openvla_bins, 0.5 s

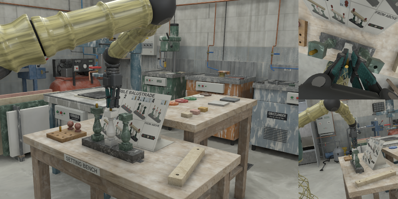R -177 22 1343, -2 98 18, 78 13 -62, 12. Base. Camera 1271, 1 -98 -19

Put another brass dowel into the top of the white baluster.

128 132 128 128 128 128 0 128 128 128
